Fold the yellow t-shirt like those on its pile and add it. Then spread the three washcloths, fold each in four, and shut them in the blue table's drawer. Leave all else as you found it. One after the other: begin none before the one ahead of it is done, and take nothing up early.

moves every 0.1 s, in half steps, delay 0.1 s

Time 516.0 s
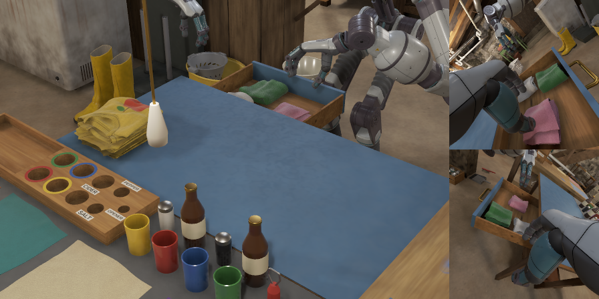C533 R467728783500600500563500422079t521508653i530607655m506607655e470700907 L560738719463593498580531449063t521483653i529400655m506398654e694753719

L539502527512492518500t500496500i500505500m500505500e565530555
L537502529514494518500t500496500e563528559
L537504531514494516500t500496500i500505500m500505500e563526561
L539506531512492516500t500496500i500505500m500504500e561526567
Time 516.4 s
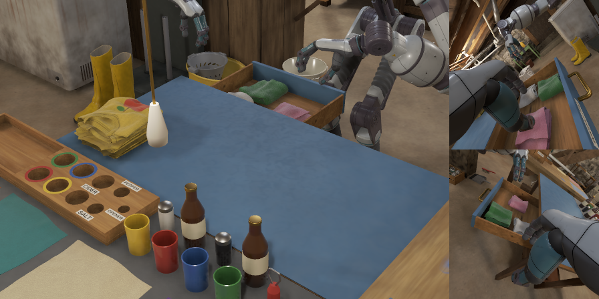C533 R467728783500600500563500422079t521508653i530607655m506607655e470700907 L568738726451587504578546456055t521480653i529405655m506404654e707759732

L539510531512492514500i500505500m500504500
L539510533514492514500t500496500i500505500m500504500
L539512533514492516500t500496500i500504500m500504500
L539514531514492516500t500496500i501505500m500504500
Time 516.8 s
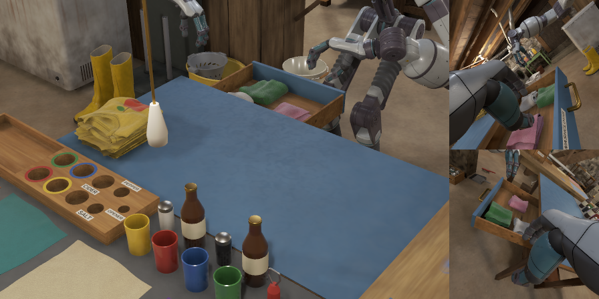C533 R467728783500600500563500422079t521508653i530607655m506607655e470700907 L576739733440580508574558466045t522475653i529411655m506409654e720764749

L537516531512492516500t500496500m500504500
L533518531512492514500t500496500i500504500m500504500
L531520531512492514500t500496500i500504500m500504500
L529520529512492514500t500496500i500505500m500504500e522522607
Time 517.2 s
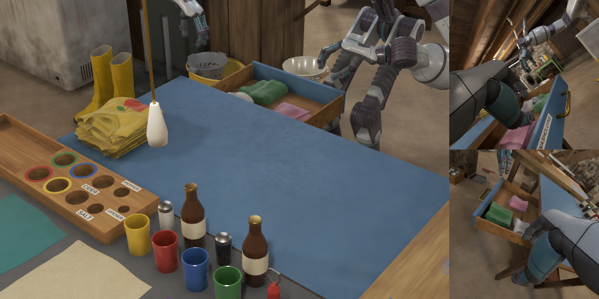C533 R467728783500600500563500422079t521508653i530607655m506607655e470700907 L584743740431571510568569476035t522471653i530416655m506414654e729769771

L527524529512490512500t500496500m500504500
L527528531510490510500t500496500i500504500m500504500
L525534529510490510500t499495500i500504500m500504500
L519538524510488510500t499495500i500504500m500504500
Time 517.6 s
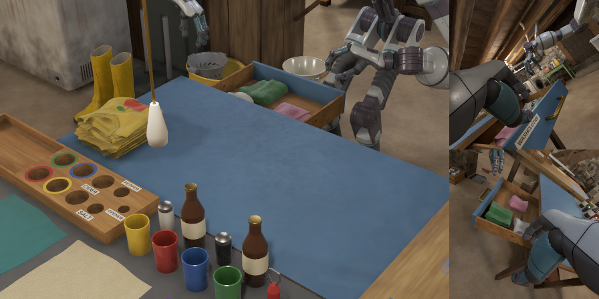C533 R467728783500600500563500422079t521508653i530607655m506607655e470700907 L589747746425565510563576485027t522467653i530420655m506418654e732772789

L512546518508488510500t500495500i500503500m500504500
L504548514506488510500t500495500i500502500m500504500
L496550512504488508500t500495499i500504499m500501500
L490546512502488508500t501488497i500509498m500503499
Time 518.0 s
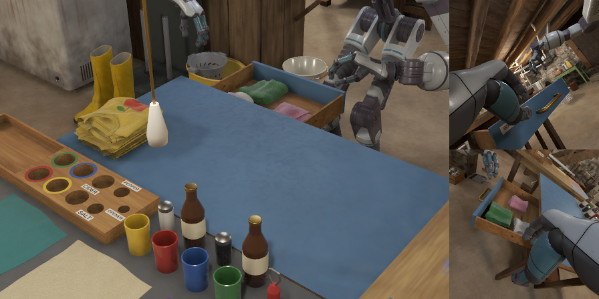C533 R467728783500600500563500422079t521508653i530607655m506607655e470700907 L590758750418557505557582496016t521460653i530425655m506423654e730774816

L486536504500492504500t500499500i499500500m500502500
L482520498500496500500t500497500i500501500m500501500
L488510496500498500500t499505502i500495501
hold
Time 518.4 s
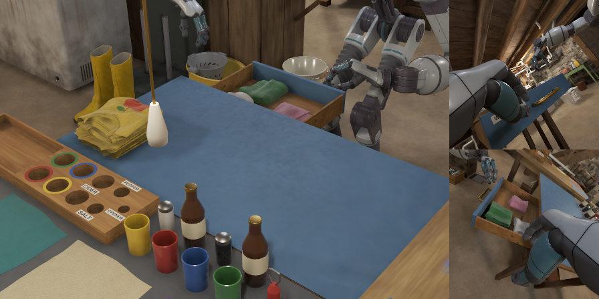C533 R467728783500600500563500422079t521508653i530607655m506607655e470700907 L587764750417556502555583499010t522456653i530427654m506425654e725776821

hold
L500498500t500502500
hold
L498500496500500498500
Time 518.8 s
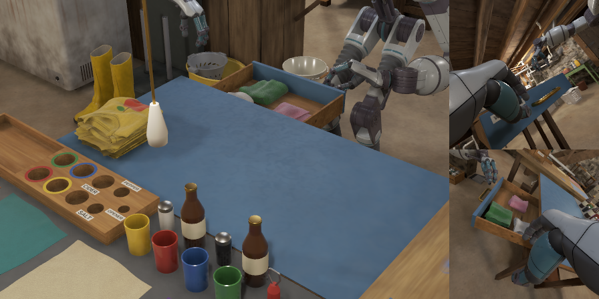C533 R467728783500600500563500422079t521508653i530607655m506607655e470700907 L587764750417555502555583499014t521459653i530425655m506424654e725776821

L496502494
L494504492
L492504492
L492504492
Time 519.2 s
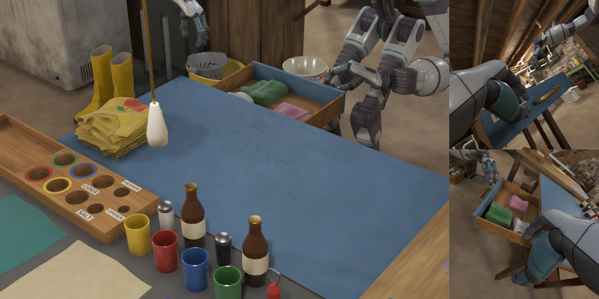C533 R467728783500600500563500422079t521508653i530607655m506607655e470700907 L586764748417556502556583499015t521460653i530425655m506424654e725776819

L492502492
L492502490
L490500490
L488502486m499499501
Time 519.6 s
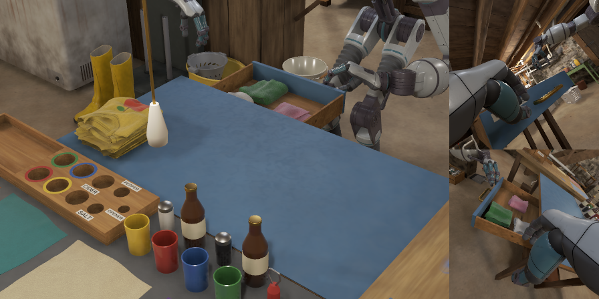C533 R467728783500600500563500422079t521508653i530607655m506607655e470700907 L584764747417556502556583498014t521460653i530425655m507427653e723777817

L484504482m499498502
L482504478m498497502
L481502476m498497502
L477502473
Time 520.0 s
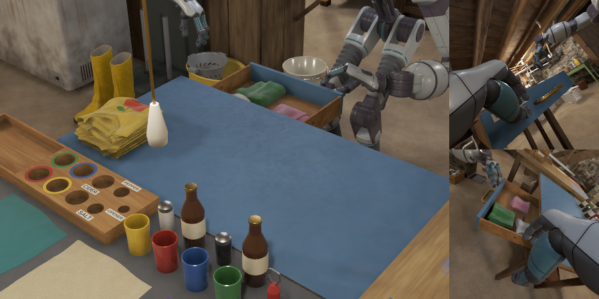C533 R467728783500600500563500422079t521508653i530607655m506607655e470700907 L581764743417556502556583498014t521460653i530425655m506426654e721779813

L477504471
L475504469m499497501
L471502465m499497501
L469504463
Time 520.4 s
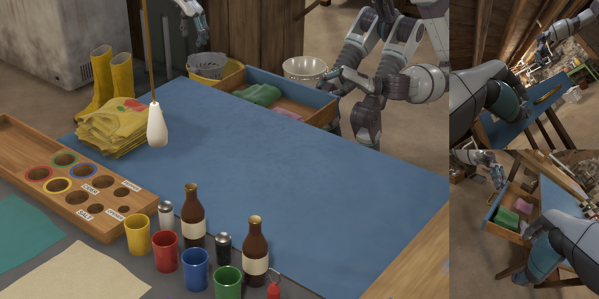C533 R467728783500600500563500422079t521508653i530607655m506607655e470700906 L577764738417556502556583498014t521460653i530425655m506426654e717782806

L467504461
L467502461
L465502459m499497501
L465504459
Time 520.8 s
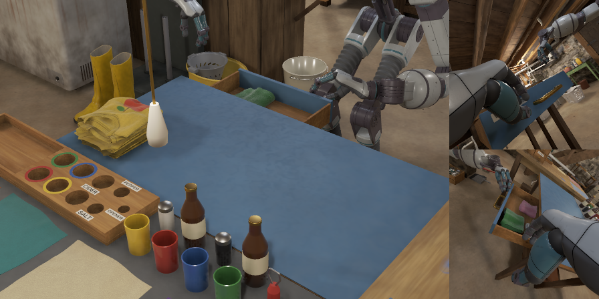C533 R467728783500600500563500422079t521508653i530607655m506607655e470700906 L570764730417556502556583498014t521459653i530425655m506425654e711784797

L465504461
L467504461
L465504461
L465504459m499497501
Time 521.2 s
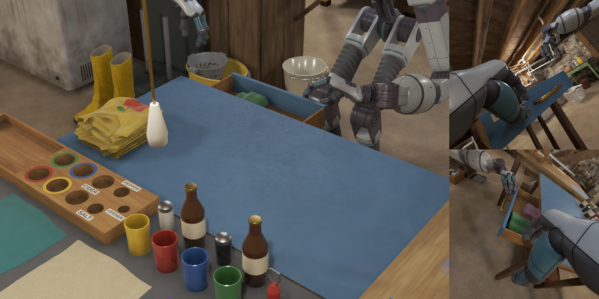C533 R467728783500600500563500422079t521508653i530607655m506607655e470700906 L564764723417556502556583498014t521459653i530425655m506425654e704786789

L465502459
L465502459e461506465
L465504461
L465504461m500497501
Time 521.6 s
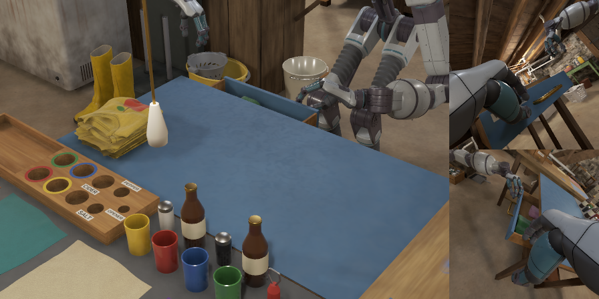C533 R467728783500600500563500422079t521508653i530607655m506607655e470700906 L558764716417556502556583498014t521459653i530425655m506425654e699787783

L467504461
L469504463
L469504467
L471504469
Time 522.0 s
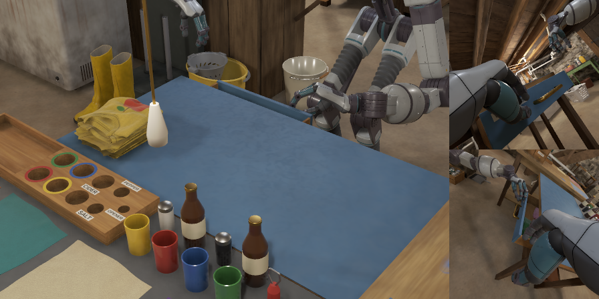C533 R467728783500600500563500422079t521508653i530607655m506607655e470700906 L551764708417555502555583498014t521459653i530425655m506425654e690788776

L473504471m499497502
L475504473
L479504476
L480504480
